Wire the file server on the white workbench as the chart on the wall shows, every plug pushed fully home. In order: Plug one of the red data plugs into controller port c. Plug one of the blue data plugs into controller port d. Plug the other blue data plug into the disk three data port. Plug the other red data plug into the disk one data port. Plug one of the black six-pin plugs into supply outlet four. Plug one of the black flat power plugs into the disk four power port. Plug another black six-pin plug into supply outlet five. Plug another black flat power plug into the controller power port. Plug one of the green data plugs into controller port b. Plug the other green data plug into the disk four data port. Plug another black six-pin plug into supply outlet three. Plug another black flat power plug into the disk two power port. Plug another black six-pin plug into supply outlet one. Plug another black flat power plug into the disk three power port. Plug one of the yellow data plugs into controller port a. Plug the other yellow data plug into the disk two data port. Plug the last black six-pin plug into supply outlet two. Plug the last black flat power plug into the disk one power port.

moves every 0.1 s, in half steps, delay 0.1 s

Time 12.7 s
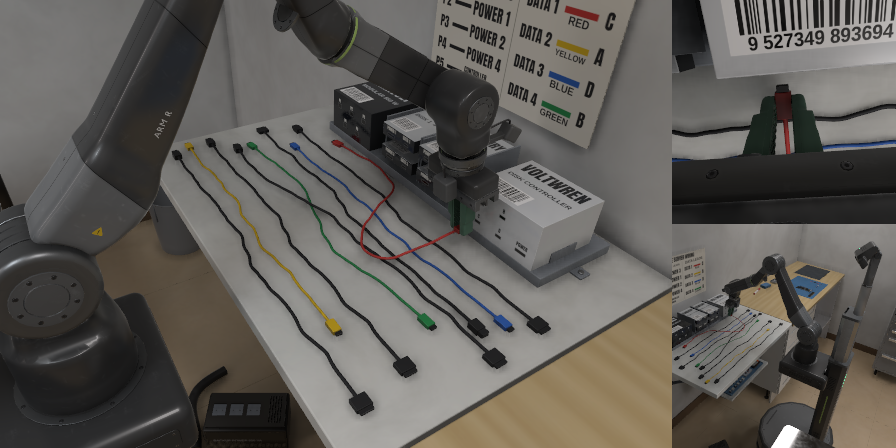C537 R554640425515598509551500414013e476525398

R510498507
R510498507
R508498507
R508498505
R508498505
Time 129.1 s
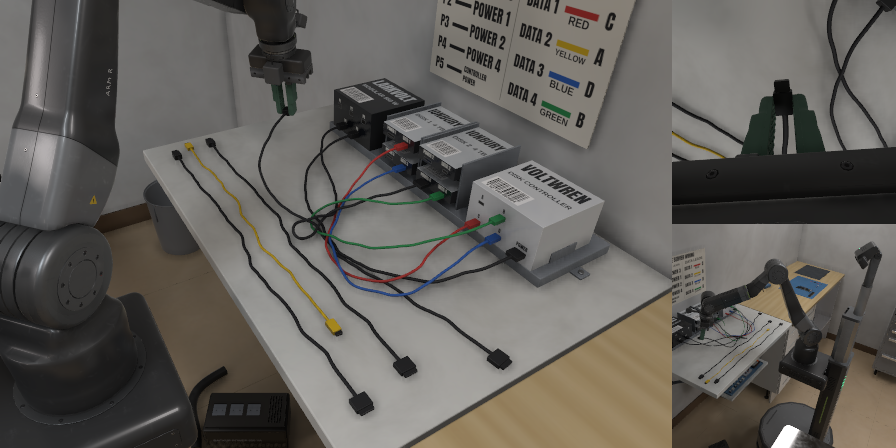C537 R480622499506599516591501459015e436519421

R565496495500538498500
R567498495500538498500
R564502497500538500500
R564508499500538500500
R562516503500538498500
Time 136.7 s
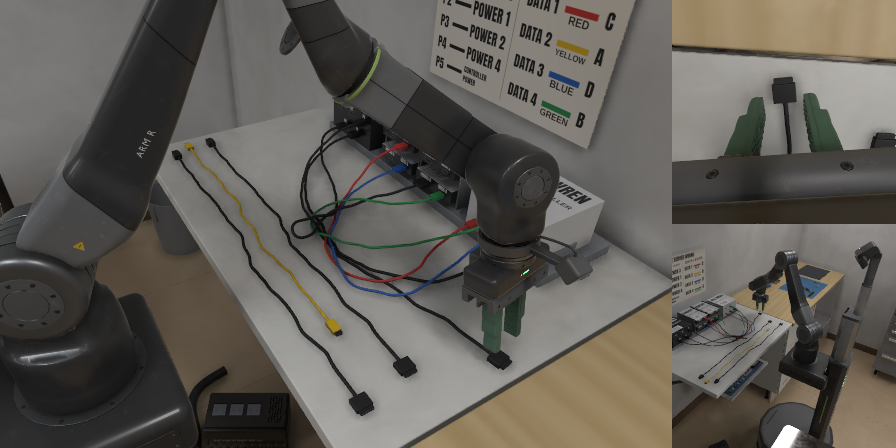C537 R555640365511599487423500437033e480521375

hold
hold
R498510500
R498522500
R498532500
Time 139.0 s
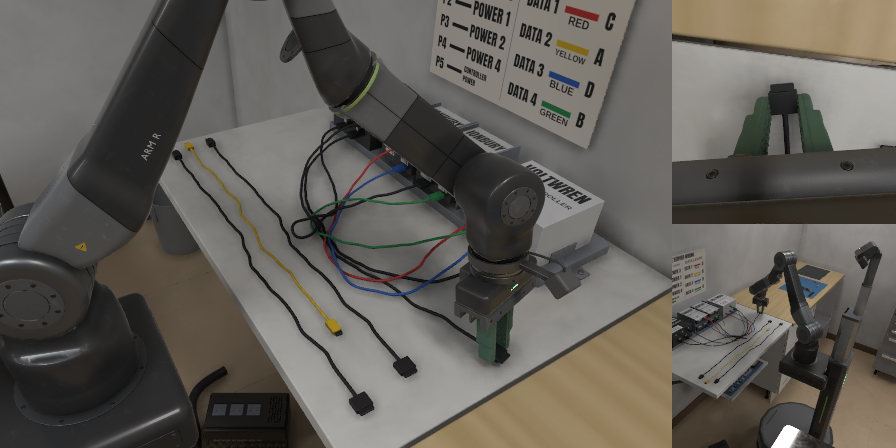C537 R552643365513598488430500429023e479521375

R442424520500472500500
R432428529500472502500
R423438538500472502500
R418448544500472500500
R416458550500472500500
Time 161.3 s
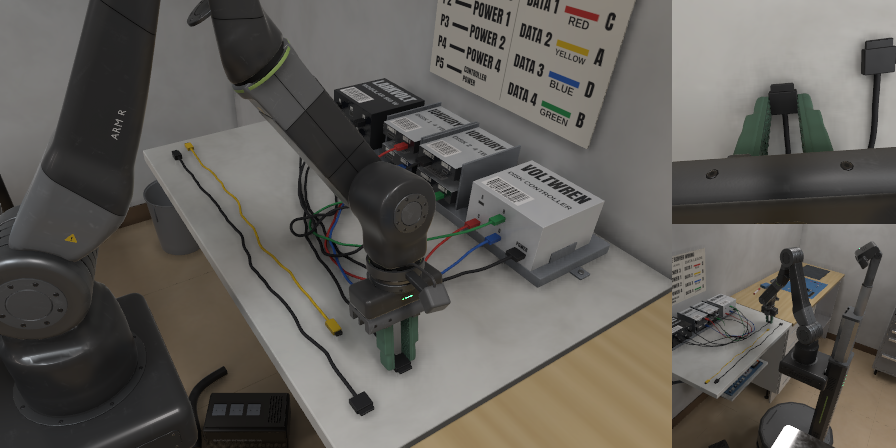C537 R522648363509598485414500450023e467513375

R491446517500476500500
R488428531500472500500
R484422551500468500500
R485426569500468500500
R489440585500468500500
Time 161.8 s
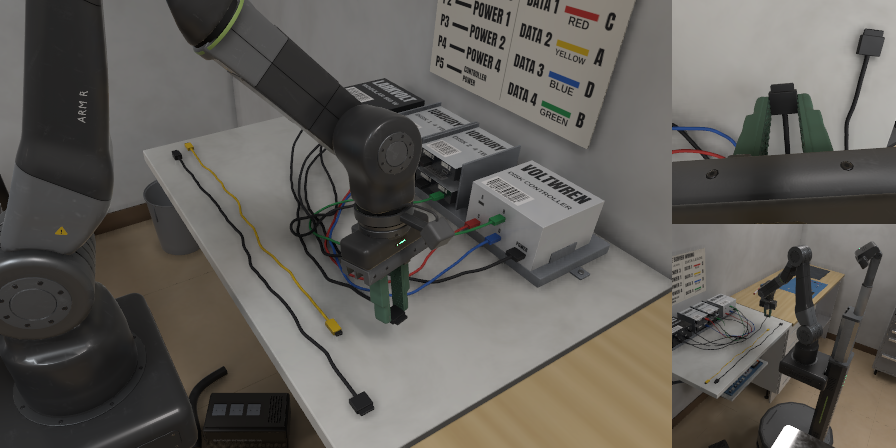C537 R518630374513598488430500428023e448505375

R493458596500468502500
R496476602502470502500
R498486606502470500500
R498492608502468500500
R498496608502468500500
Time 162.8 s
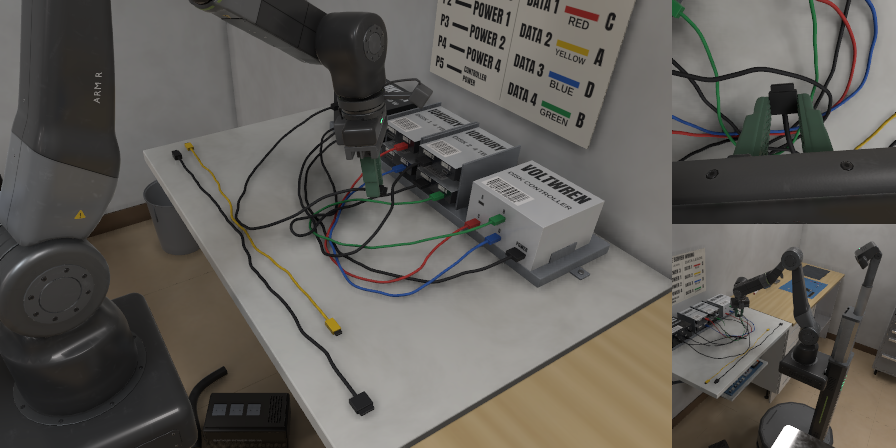C537 R517622433517598497484499401023e446508393

R498496604502470500500
R498496604502468502500
R500496606502468500500
R502504604500468500500
R506518601500468500500
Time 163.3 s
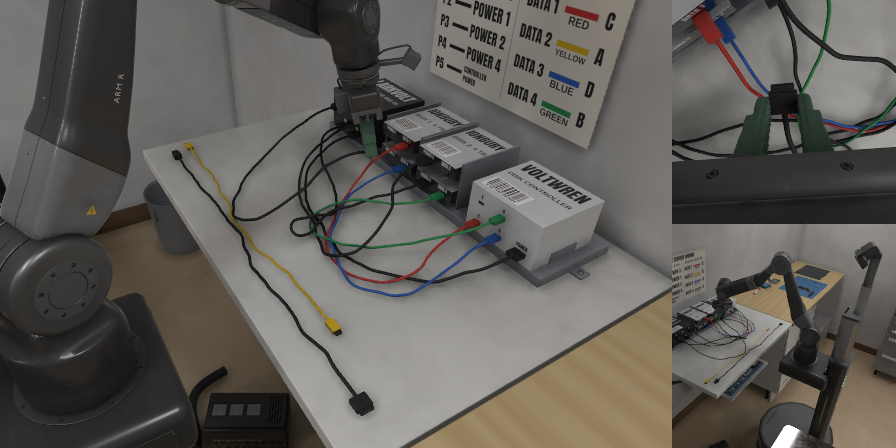C537 R517622462517599502514499401023e449515408

R515538591502468500500
R520554578502470500500
R524560554502470500500
R524558530502470500500
R517544511502474498500
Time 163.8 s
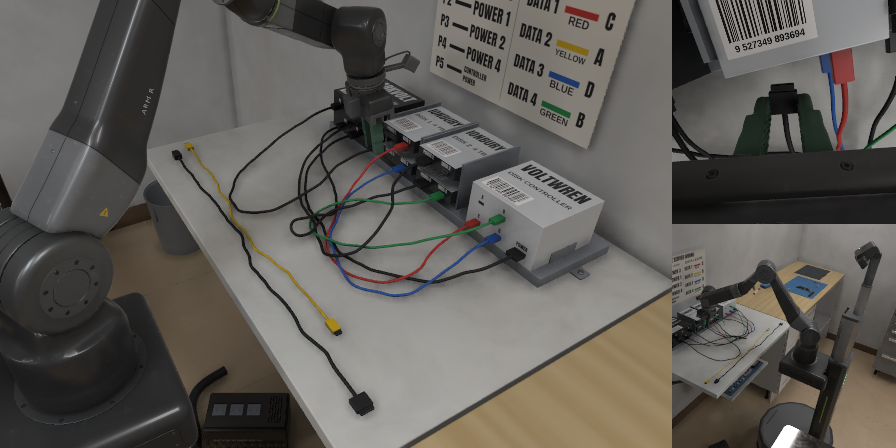C537 R522636481515599507543500410023e457528423

R510526503502480498500
R504510498
R500502498500498500500
hold
hold
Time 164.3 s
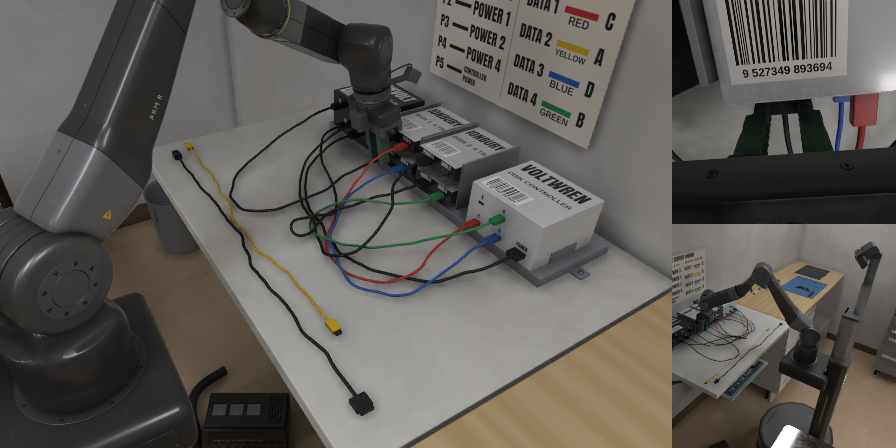C537 R524640482515598509551500414023e459530424

hold
R500498496
hold
R500498494
R500498494
hold
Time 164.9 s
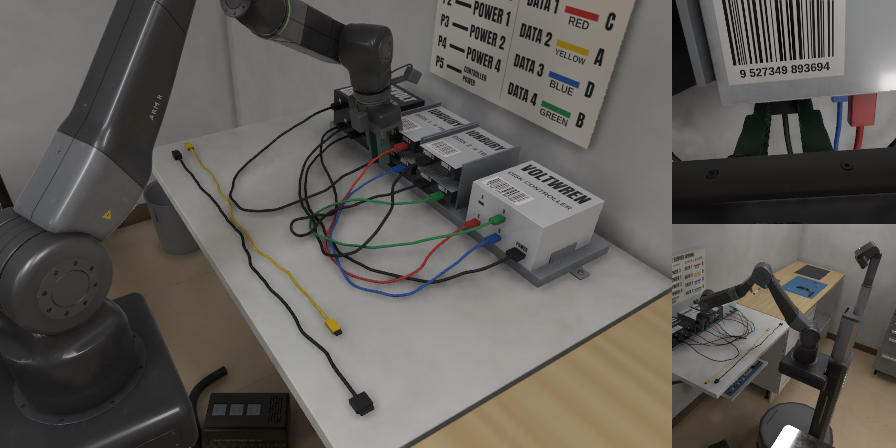C537 R524640481515598509551500414023e459530424

hold
R502498500
R504496502
R506498502
R508498503500498500500
R512498505
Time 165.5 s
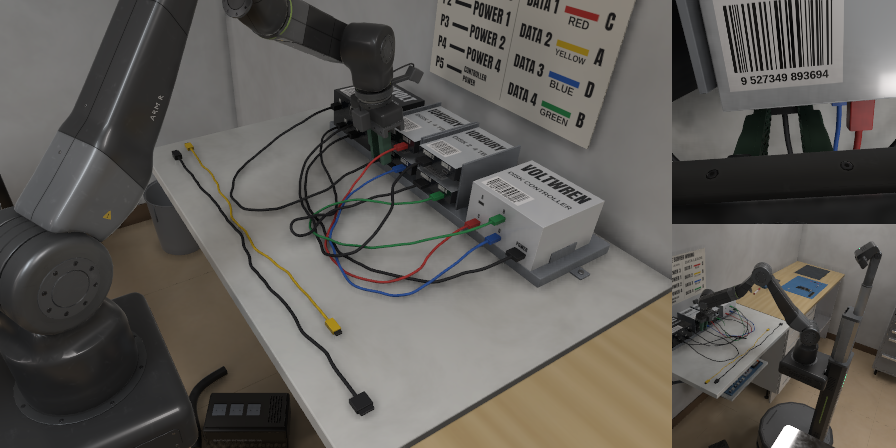C537 R525639482515599508551500414023e460531425

R515498507
R519500510
R521500512
R519500510
R514500505
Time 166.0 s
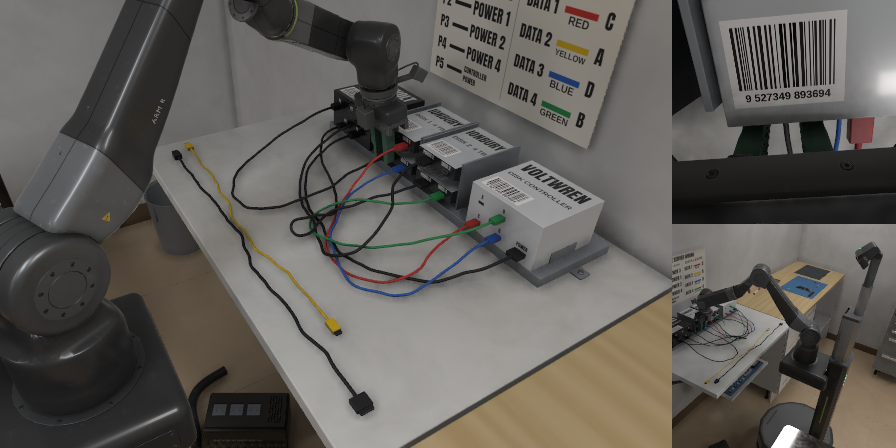C537 R526639483513599507551500414023e461533426

R508500503
R502500500
R500500498
R498498496
hold
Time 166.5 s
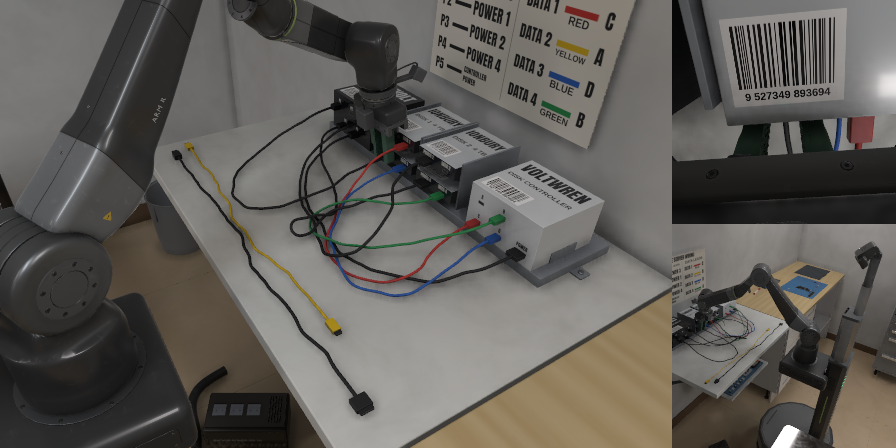C537 R526639483515599509551500414023e460532425

hold
R498498496500500500510
R498498496500500500509
hold
hold
R500498498
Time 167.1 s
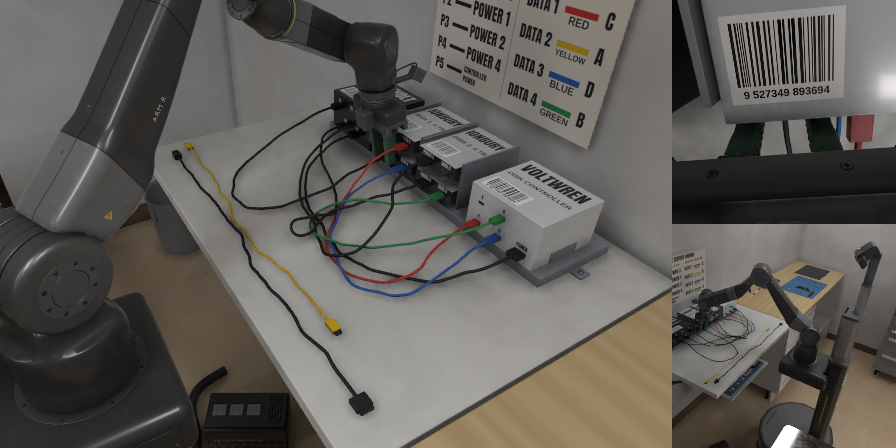C537 R526639483515599509551500414032e460531425

hold
R498492498
R494480496
R489462491500506500500
R481438485500516500500
R476424472500524500500
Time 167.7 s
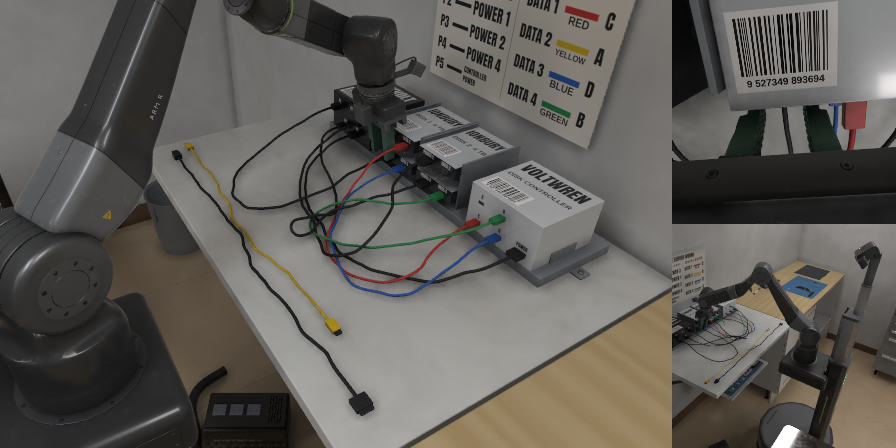C537 R525634482515599508548500412032e457527421

R471420456500532500500
R473432438500536500500
R472450420500536500500
R475472406500536500500
R477490402500536500500
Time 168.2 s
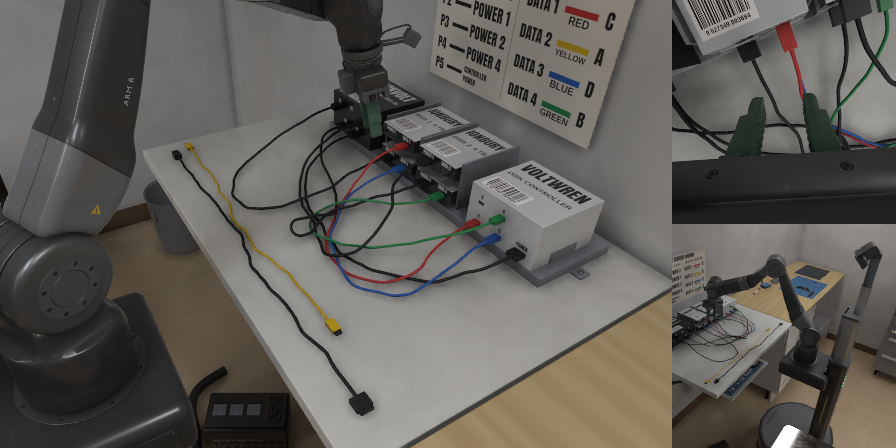C537 R517616466517598504519500402032e447514406

R480500400500536502491
R480502400500536502500
R478502400498536500500
R478504400498536500500
R480504400500536500500
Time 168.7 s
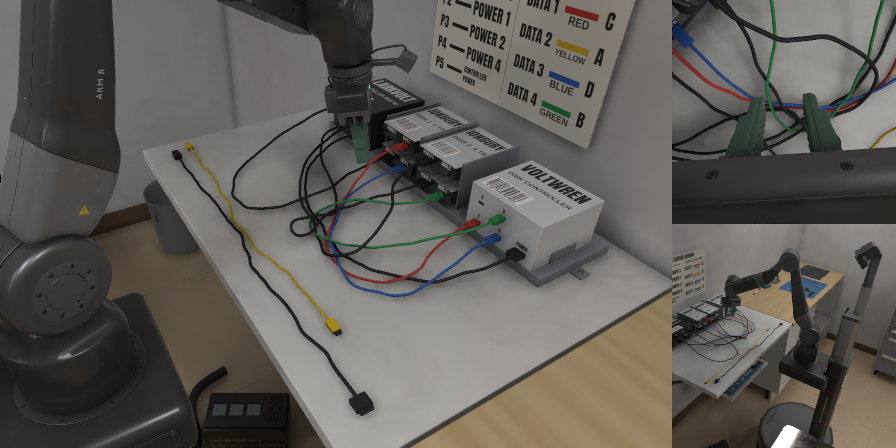C537 R512617439517599497484500401023e441507392

R480504400500536500500
R480502400498536500500
R480502400498538500500
R480504400500536500500
R480504400500536500500
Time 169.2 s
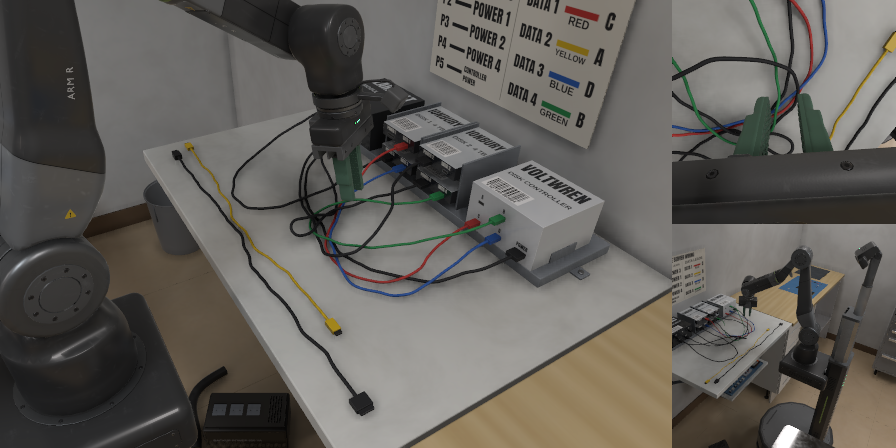C537 R506618411515599492451500413023e435502379

R479508402498536500500
R479512402498536500500
R481528408498536500500
R484548421498536500500
R488566443498534500500
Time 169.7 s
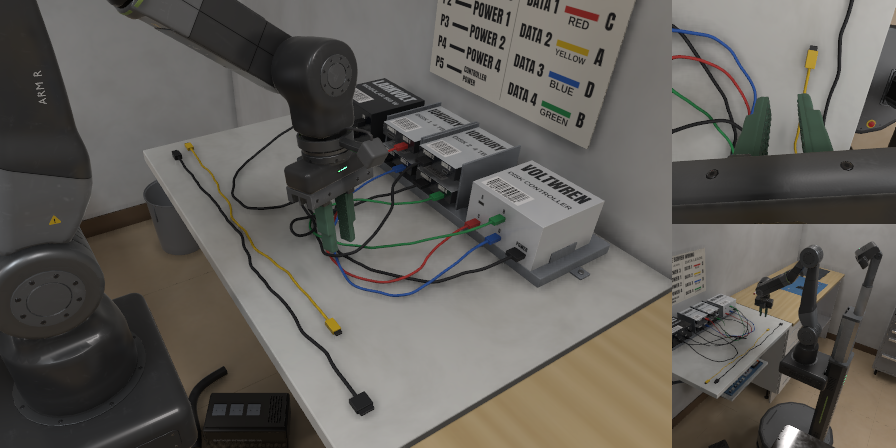C537 R501623385511599487424500435023e433501373

R493576465498526500500
R497568486500516500500
R498546496
R498524498
hold
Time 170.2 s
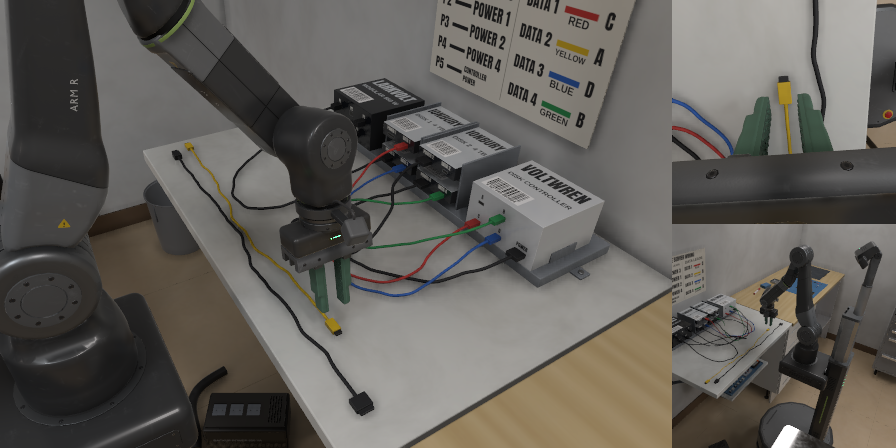C537 R500640379509599485414500449023e446505378

R498500500
hold
hold
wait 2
R498500504
hold
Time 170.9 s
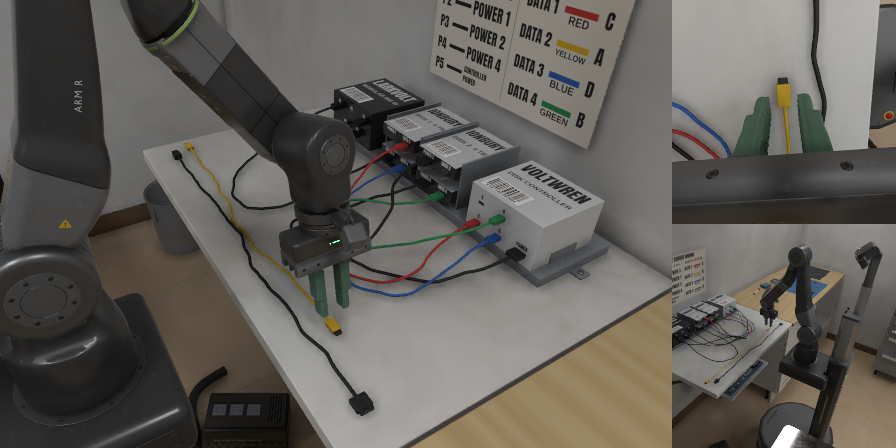C537 R500640379509599485414500448023e446505379

hold
hold
R500510500
R500522500
R500532500500502500500
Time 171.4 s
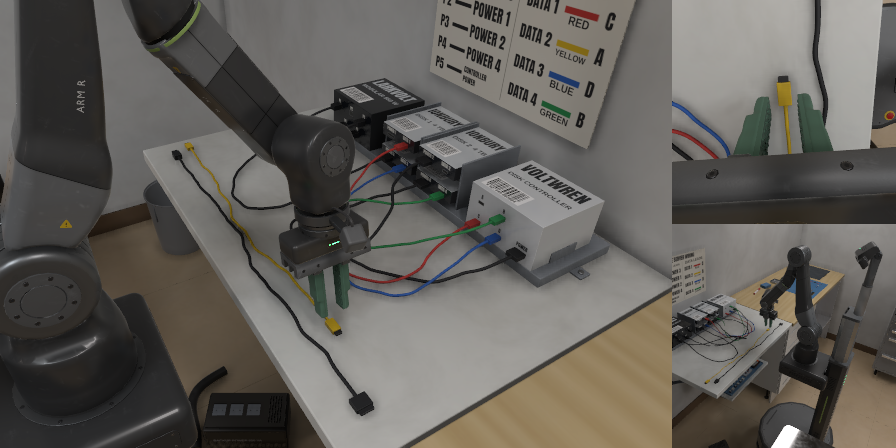C537 R500643379509599485414500448023e448506380

R498536498
R498528498
R500516500
hold
R498500500
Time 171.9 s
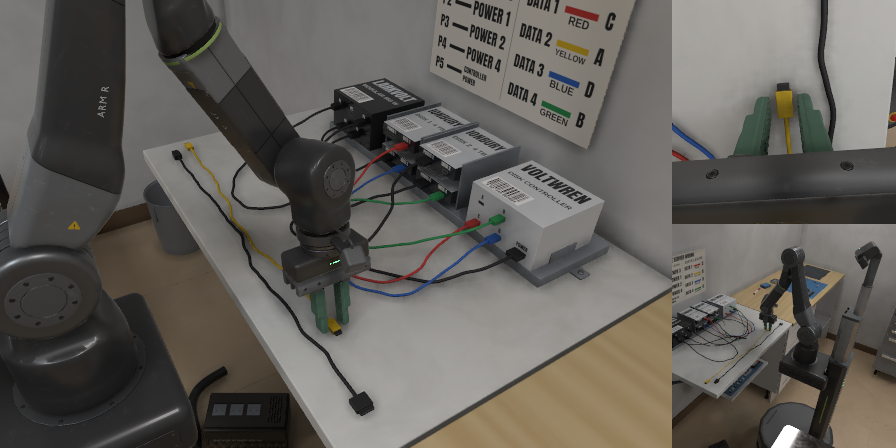C537 R500649379509599485414500449023e455509383

R498498500500500500477
hold
hold
hold
hold
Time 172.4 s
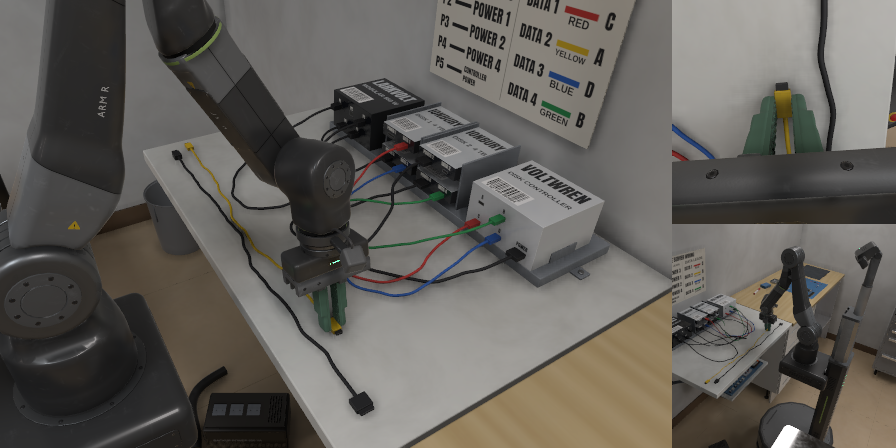C537 R500649379509599485414500449013e455509383

hold
R498492502
R496482504500498500500
R493464510500490500500
R493450513500480500500
R498440520500472500500
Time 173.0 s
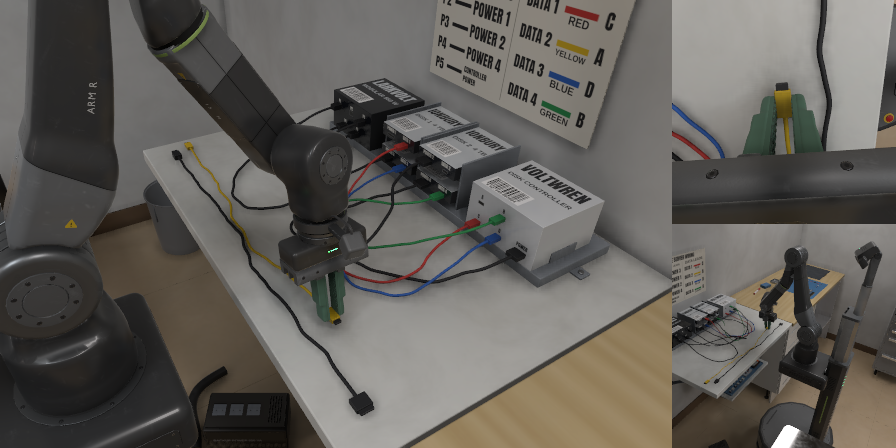C537 R499642381510599486418500443013e446505380

R506438527500466500500
R515442533500464500500
R525448536500464500500
R537458539500464500500
R545468542500464500500
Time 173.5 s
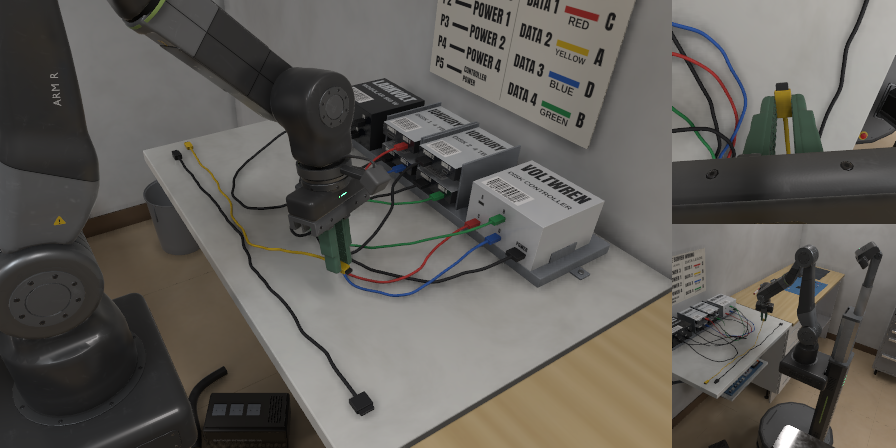C537 R504627390514598490442500419013e436502376

R551476542500464500500
R553482540500464500500
R555488540500464500500
R557492540500464500500
R557494539502464500500
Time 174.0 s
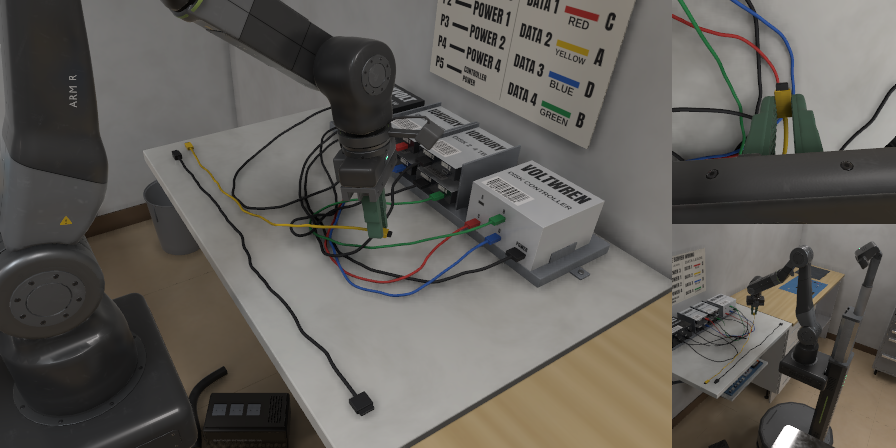C537 R519622402516599495473499404013e444505381

R557494539502464500500
R557492539500464500500
R555494538500464498500
R555496538500464498500
R557500539500464500500
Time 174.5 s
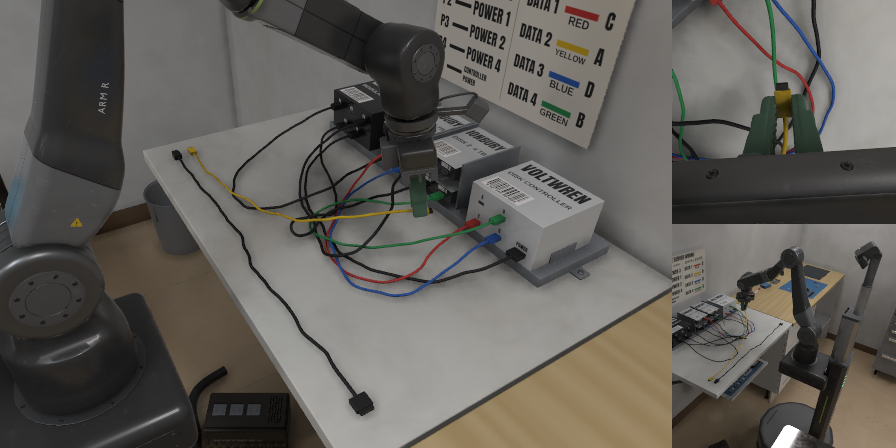C537 R535621413517599501508500400013e455510387

R557504539500464500500
R555510536502462500500
R553516536502462500500
R552522534500466498500
R542528527500472498500
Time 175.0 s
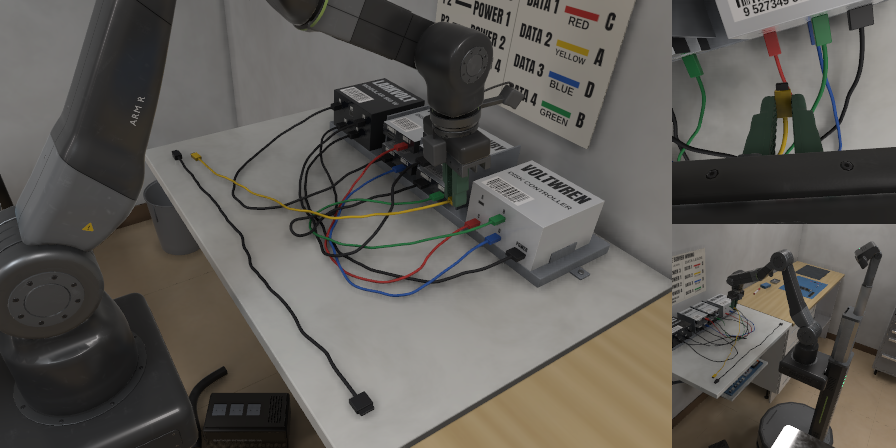C537 R551625423515599507542500409013e468518394

R529530518500478500500
R517522509500488500500
R510512505
R504506502
hold
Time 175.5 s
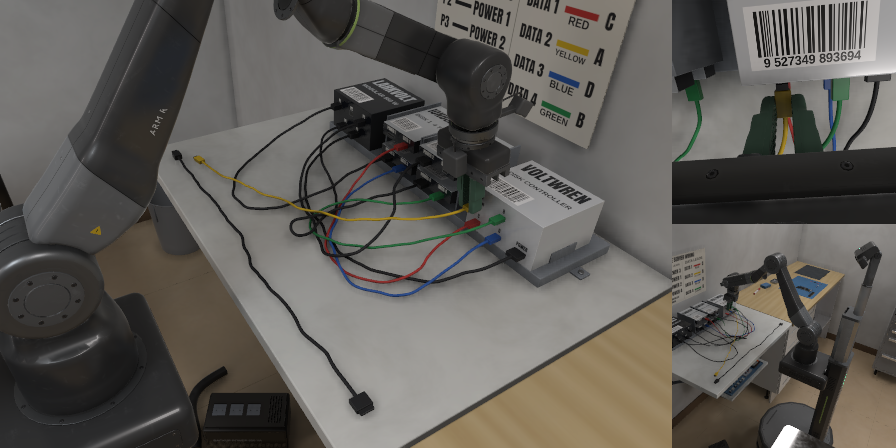C537 R556631427514599508551500414013e474523397

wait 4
R496498498
hold
hold
hold
R500498500
R504498502
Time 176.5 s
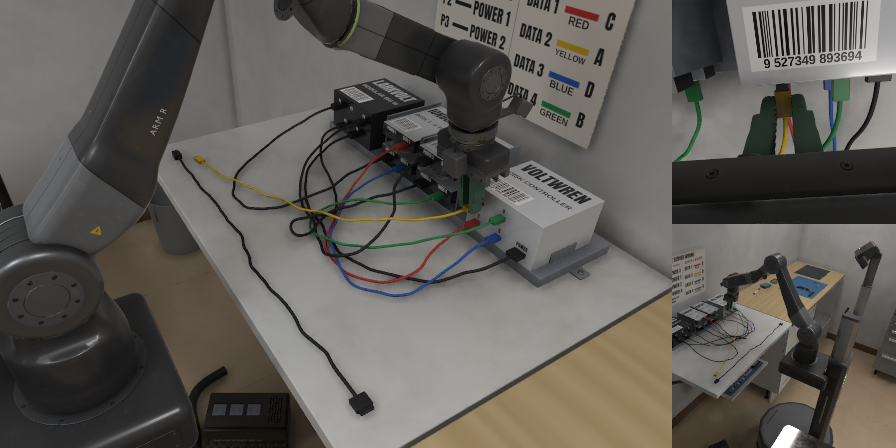C537 R556631427514599508551500414013e474523397

R506498504
R508498505
R510498507
R513498507
R517498509
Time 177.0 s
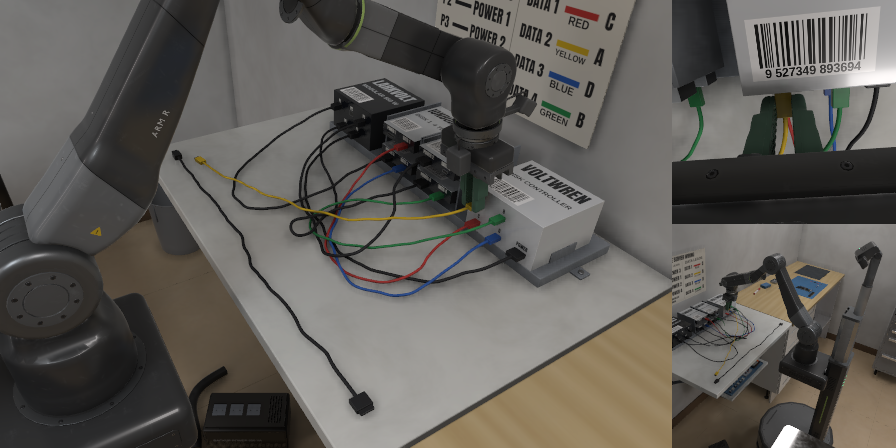C537 R558630428513599507551500414013e476525398

R519500512
R513498509502500496500
R512500507
R506500504
R502500500
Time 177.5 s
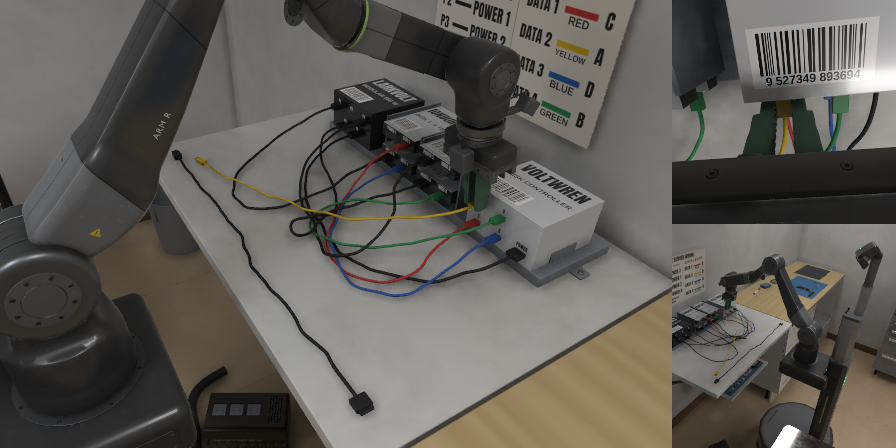C537 R559630428513599508551500414013e476525398

R498498500
R496498498
hold
hold
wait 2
R496498498
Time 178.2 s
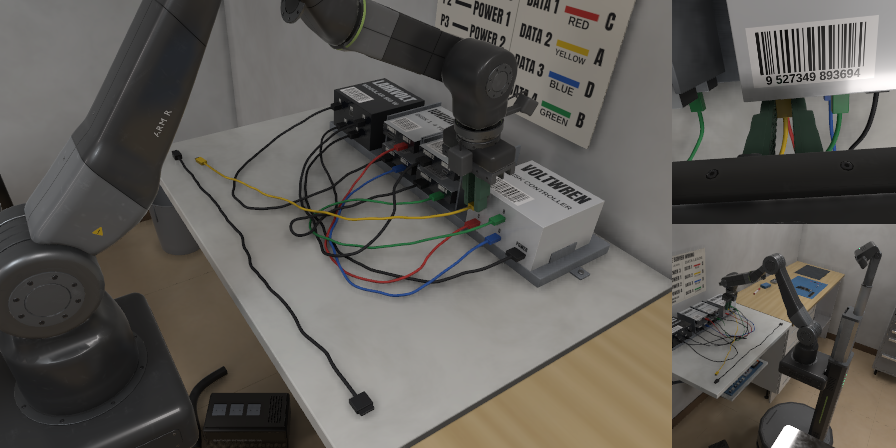C537 R559630428515599509551500414013e475524397

hold
hold
R494498498500500500510
R494498498500500500509
hold
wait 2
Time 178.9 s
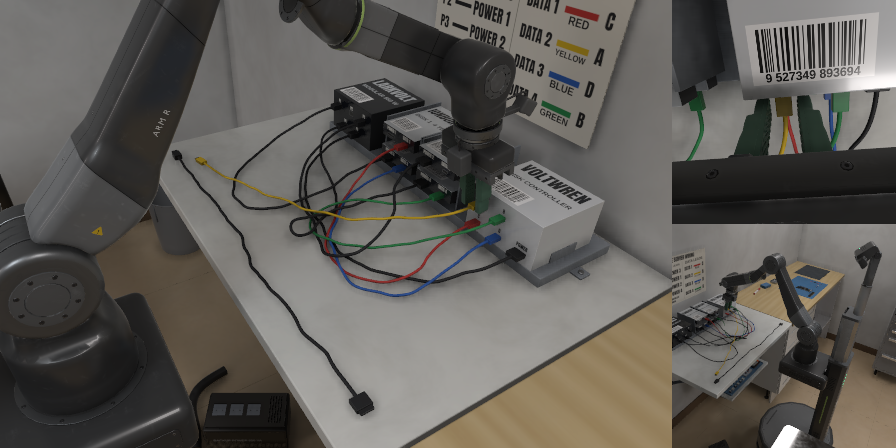C537 R558630428515598509551500414022e475524397

hold
R496494498500494500500
R492482495500486500500
R476464494500480500500
R456448499500472500500
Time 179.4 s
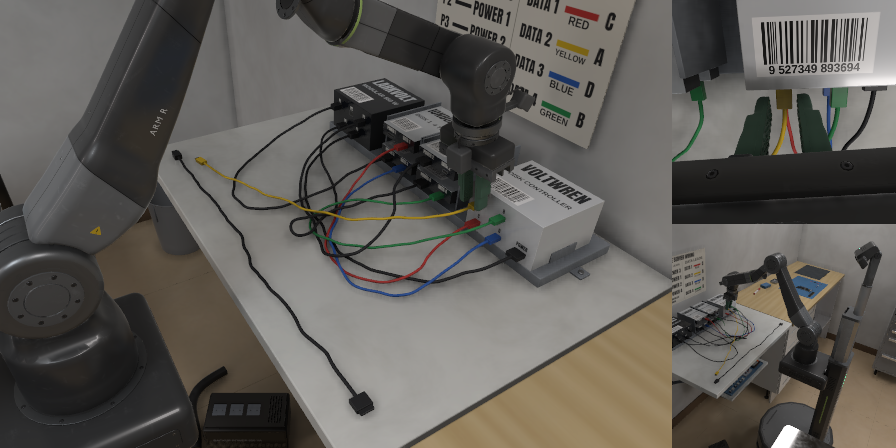C537 R556627427514599510559500419022e472521395

R433446513500468500500
R415462530500468500500
R406482545500468500500
R406496551500466500500
R406502553500466502500
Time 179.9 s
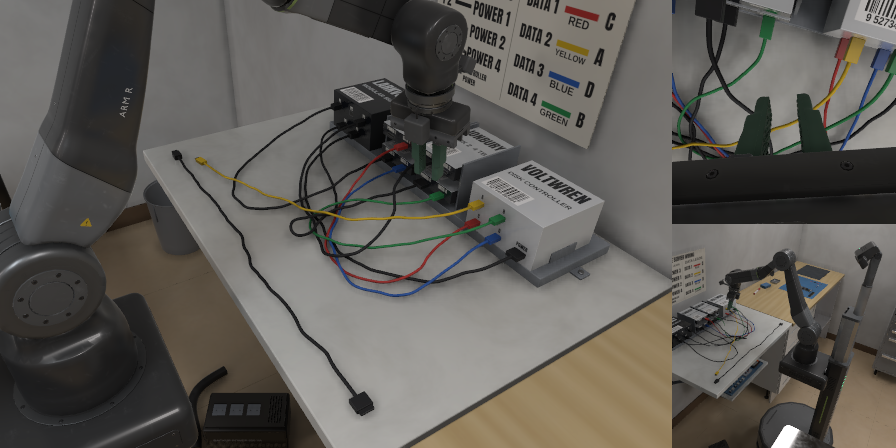C537 R534619436511598514581499441022e456512393

R406504553500468502500
R406504553500468500500
R406504553500468500500
R406504555502468500500
R406506553502466502500
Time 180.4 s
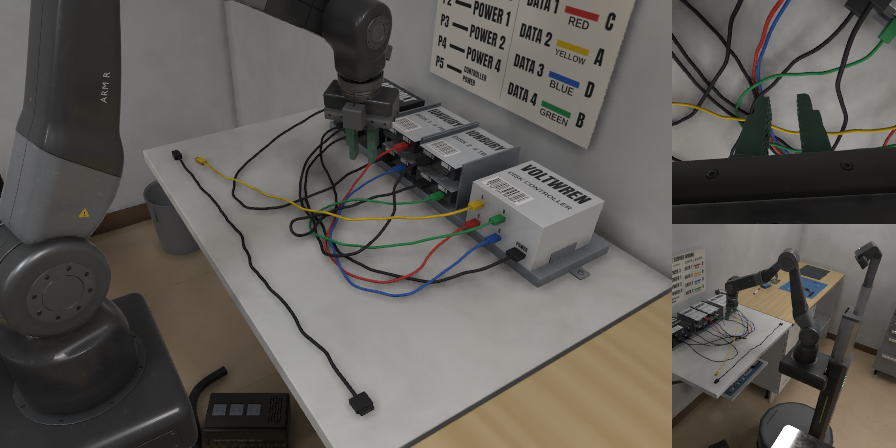C537 R508620451506599516595499469022e444509396

R406504553500466502500
R408504553500468500500
R408506553502468500500
R408506553502468502500
R406504553500468502500
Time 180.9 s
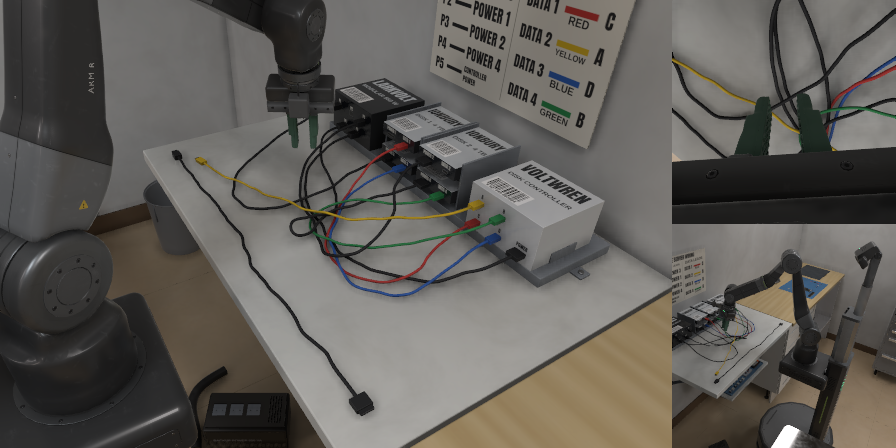C537 R482622466501599517600500500022e435508399

R406504553500468502500
R408504553502466500500
R408506551502466500500
R408506551500468502500
R408510553500468502500
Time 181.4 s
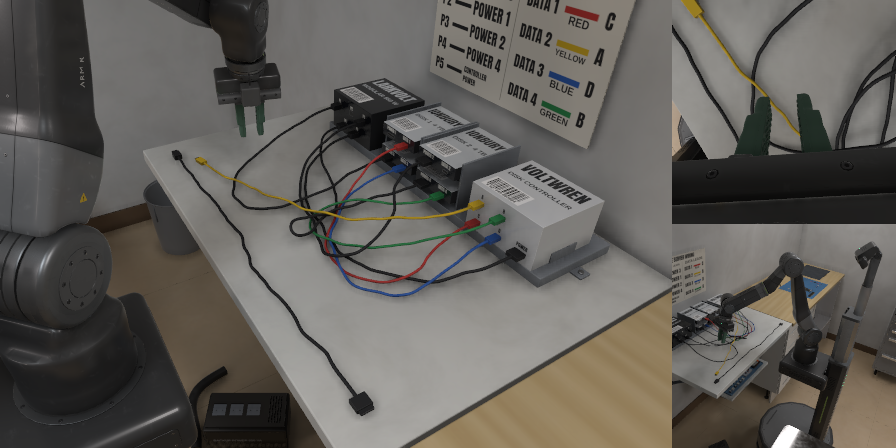C537 R456624481495599516595500531022e426509406

R412520551502468500500
R414532548502468500500
R423546542500466502500
R437556535500466502500
R456554523502472502500
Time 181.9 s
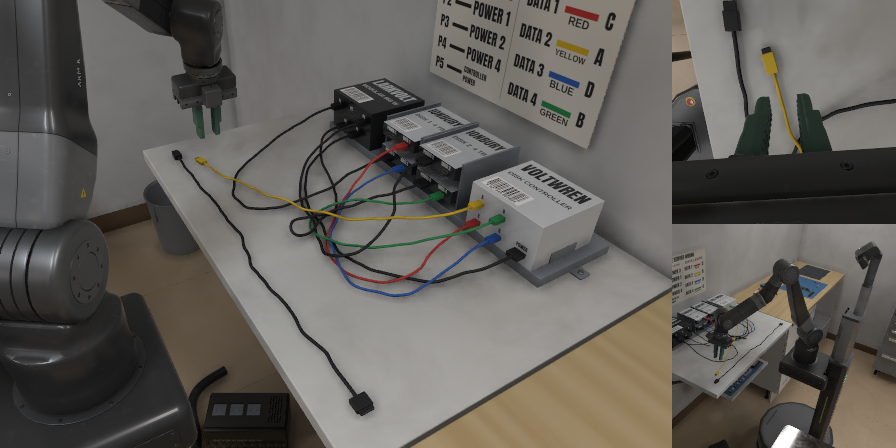C537 R434634494490599513581500559022e420516419

R473538512502478500500
R488520505502484500500
hold
R498500498
hold
